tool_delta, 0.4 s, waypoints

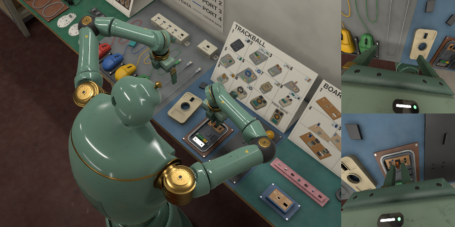R 51 1496 888, 0 100 0, 69 0 -73, 16. L -156 1398 1082, 1 100 0, 67 -1 -74, 110. Base. Camera 1551, -8 84 53, 100 9 0

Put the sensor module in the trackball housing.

R500528478500500475506 L500500500
